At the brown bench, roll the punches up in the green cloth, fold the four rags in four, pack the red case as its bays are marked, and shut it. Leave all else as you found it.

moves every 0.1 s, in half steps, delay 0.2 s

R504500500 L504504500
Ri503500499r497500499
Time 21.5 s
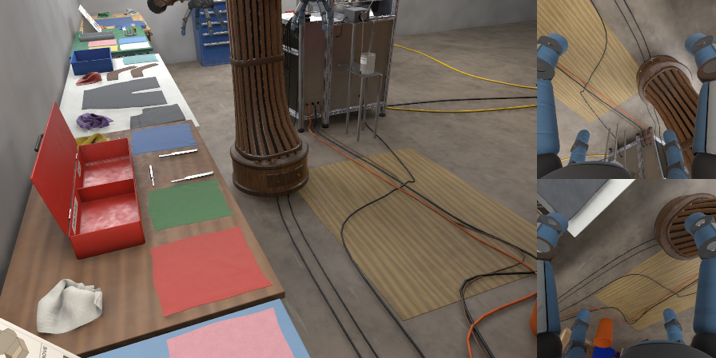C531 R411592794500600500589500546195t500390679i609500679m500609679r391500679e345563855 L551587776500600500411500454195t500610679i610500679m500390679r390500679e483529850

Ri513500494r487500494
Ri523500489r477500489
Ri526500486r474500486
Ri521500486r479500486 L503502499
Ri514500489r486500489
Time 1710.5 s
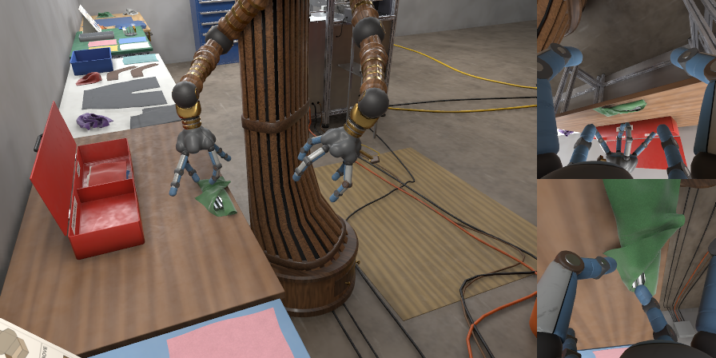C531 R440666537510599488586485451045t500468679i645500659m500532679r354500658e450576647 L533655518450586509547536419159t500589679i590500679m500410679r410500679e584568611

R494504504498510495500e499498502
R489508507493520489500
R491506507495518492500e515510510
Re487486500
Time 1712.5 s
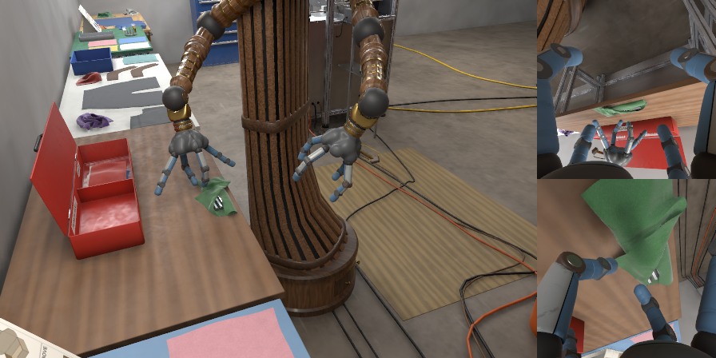C531 R435670539519595474563468430042t500469679i645500659m500531679r354500658e442564651 L533655518450586509547536419159t500589679i590500679m500410679r410500679e584568611

R492504505495516492500e519516511
R491510507492522488500i501500499m500498499e530526516
R496518505494518493500t500501500i502500498m500499500e517516506
R499522502495512496500i501500499m500498499e503506497
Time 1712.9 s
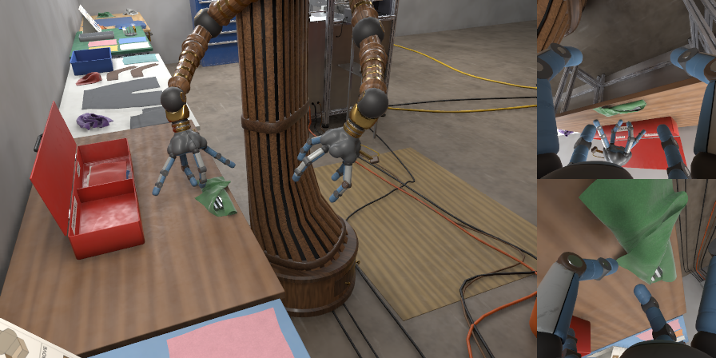C531 R434671539521593471556464426040t500470679i645500659m500530679r354500658e441562652 L532655518450586509547536419159t500589679i590500679m500410679r410500679e584568611

R500522500496510499500t500504498i499500500m500494497r503500503e498502495
R498522499496510499500t500501500i502500498m500499500r500499500e498502495
R499522502496512499500t500503499i502500498m500496499r502500502e498502495
R501518503496510499500t500506498i500500499m500492497r504500504e500502496
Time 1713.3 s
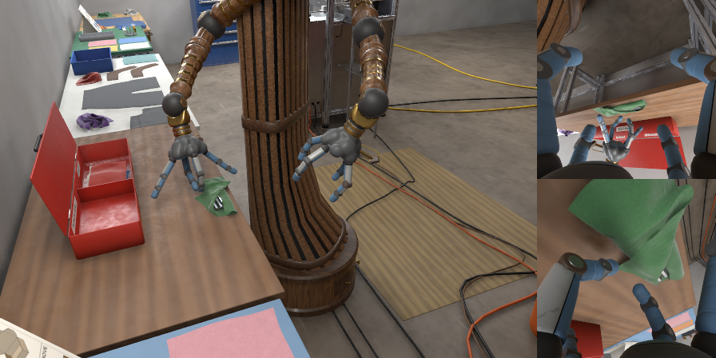C531 R433676539521592466548460422034t500472678i641500662m500526677r355500658e443564653 L533656518450586509547536419159t500589679i590500679m500410679r410500679e584568611

Rt500500501i505500496m500501501r499500499
Ri505500496m500504502r498500498
Ri505500496
Ri504500496r496500496
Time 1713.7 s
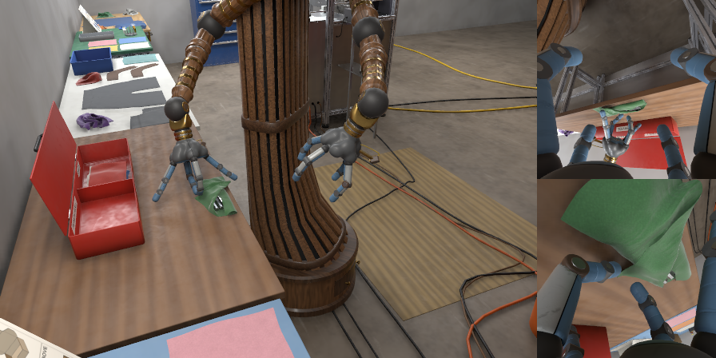C531 R433679538520591463543458420029t500475678i640500663m500523677r358500661e443564653 L533655518450586509547536419159t500589679i590500679m500410679r410500679e584568611

Rm500500501
R504500500i502500498r496500496
R509502499502500501500t500502499m500499499r497500497
R511502500t500501500i505500496m500499500r495500496
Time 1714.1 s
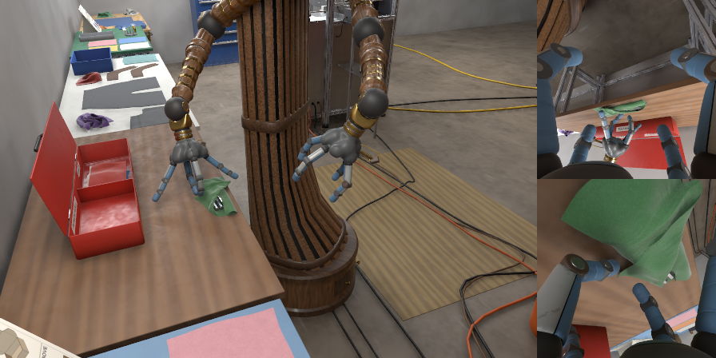C531 R433679538519591463543458420035t500473679i643500661m500527679r357500661e443564653 L532656518450586509547536419159t500589679i590500679m500410679r410500679e584568611

R509502499502500501500i503500497m500498499r497500497
R505502498504500501500t500505498i500500499m500491497r499500499e504514491
R504502495505500504500t500510495i494500505m500484492r505500504e510522491
R504502495505500504500t500516491i492500506m500477487r508500506e512524490
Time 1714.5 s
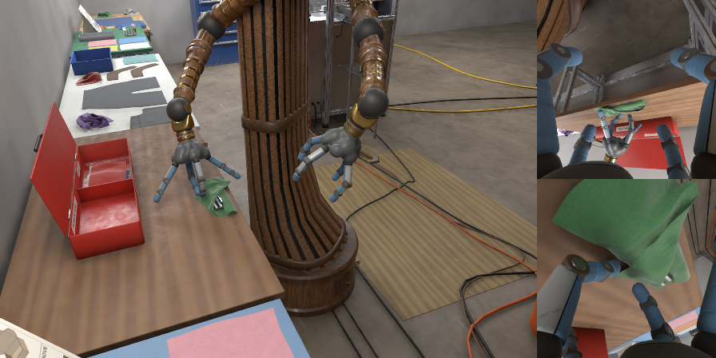C531 R435679538519591464543460419031t500475678i645500658m500525678r355500658e443564652 L533655518450586509547536419159t500589679i590500679m500410679r410500679e584568611

R504500495506500502500t500511494i492500506m500484491r508500506e512522490
R504500495506500502500t500491505i506500495m500512507r495500495e512522490
R503500497505500504500t500491508m500513511e512522490
R503500499505500504500t500494506e512522490
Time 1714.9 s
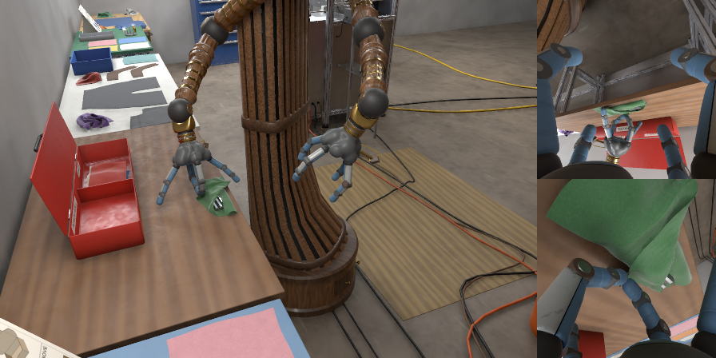C531 R435680537517593468544464418000t500488671i637500664m500505668r363500664e446569651 L533655518450586509547536419159t500589679i590500679m500410679r410500679e584568611

R500500500505500504500t500504501i502500498m500501503r497500498e509518488
R499500502505500504500t500507499m500497499e500510487
R500502500506500502500t500510497i496500504m500491495r502500502e499508487
R502502501506500502500t500513494i493500506m500484491r507500506e505514487
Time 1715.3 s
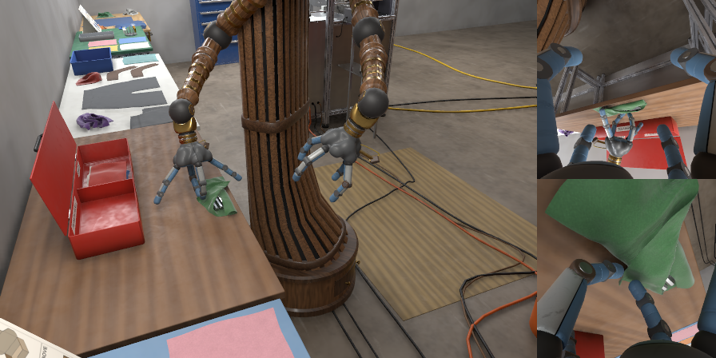C531 R436680536515595472545468417016t500482679i646500658m500518679r354500657e448573650 L533655518450586509547536419159t500589679i590500679m500410679r410500679e584568611

R502500501506500502500t500500501i501500499m500501502r499500500e508516490
Rt500496502i503500497m500505503
Rt500502499i499500500m500497499r501500501
Rt500511494i492500506m500485491r508500506
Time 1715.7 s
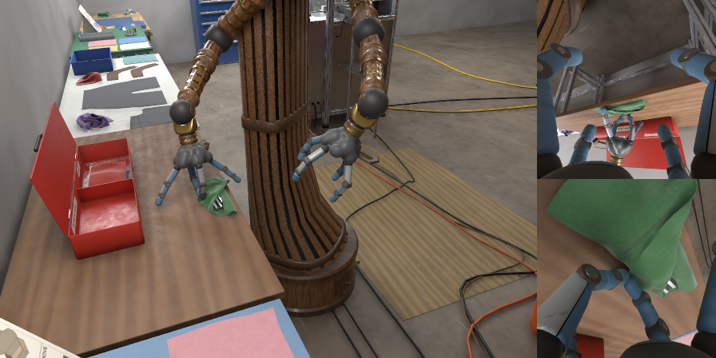C531 R436681536513596476546472415001t500490677i643500660m500511676r356500659e450575648 L532656518450586509547536419159t500589679i590500679m500410679r410500679e584568611

Rt500510495m500487492r508500506
Rt500495503i505500496m500506504r496500497
Rt500499501i505500497m500500501r495500497
R499500504t500506496i498500502m500490494r503500502
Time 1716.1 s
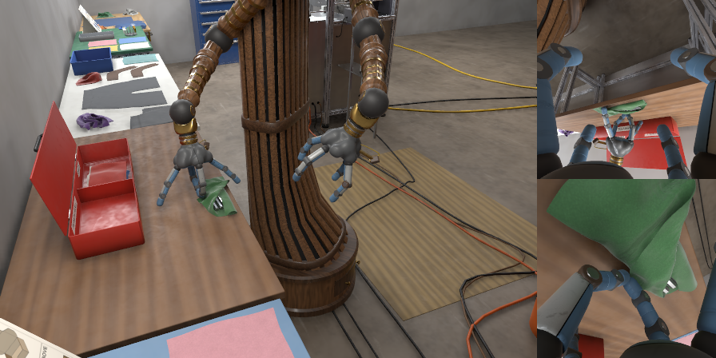C531 R436681536513596476546472415000t500493676i638500664m500508674r362500664e450575648 L533656518450586509547536419159t500589679i590500679m500410679r410500679e584568611

R498500506t500515490i492500506m500479485r507500506
Rt500497503i504500497m500505504r496500496
Rt500499504m500503505
Rt500500503
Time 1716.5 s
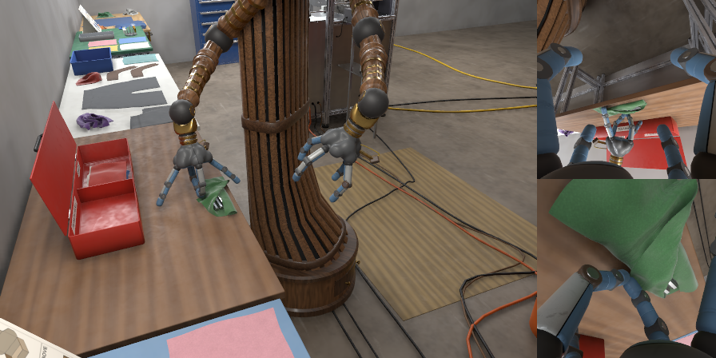C531 R435681537513596476546473415000t500493675i638500664m500507674r361500664e450575648 L533656518450586509547536419159t500589679i590500679m500410679r410500679e584568611

Rt500504500m500497501
Rt500506501m500494501
Rt500506501m500493502
Rt500505500m500491499
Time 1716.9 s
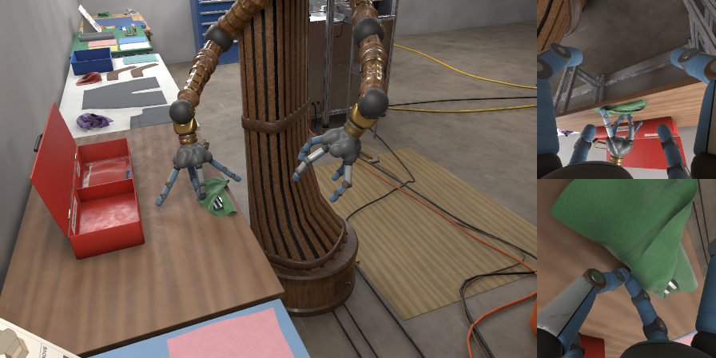C531 R435681537513596476546472415000t500492679i644500659m500510679r359500662e450575648 L533655518450586509547536419159t500589679i590500679m500410679r410500679e584568611

Rt500511494i500500499m500482490r497500497
R502496501t500520489i497500503m500469482r501500500
R502490501t500526484i493500506m500462475r504500503
R500484500i492500506r505500504
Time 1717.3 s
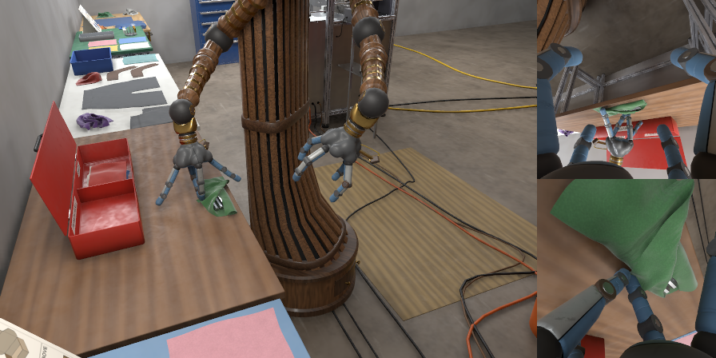C531 R435681537513596476546473415000t500495681i642500661m500509683r360500663e450575648 L533655518450586509547536419159t500589679i590500679m500410679r410500679e584568611

R503482499499498502500i492500506r504500503
R505478498503492503500i493500505r503500502e505508493
R508474496507488505500i493500504e507516488
R510472495507486505500i495500503r501500501e496510483
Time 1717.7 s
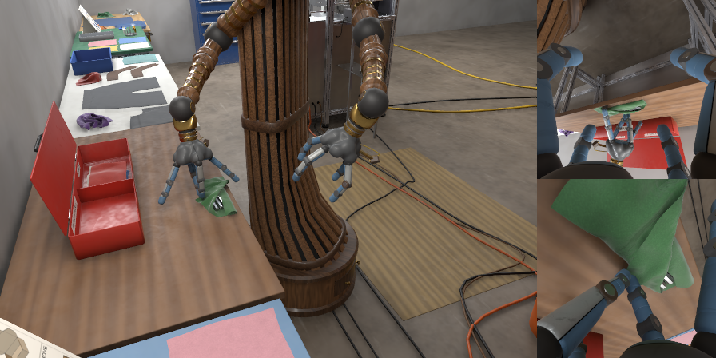C531 R436678536513596476547473416000t500496681i633500668m500509683r368500669e449574649 L533655518450586509547536419159t500589679i590500679m500410679r410500679e584568611

R510476495507484505500i495500503e496508483
R504486500i494500504e499508487
Ri494500503e499504491
Ri497500502
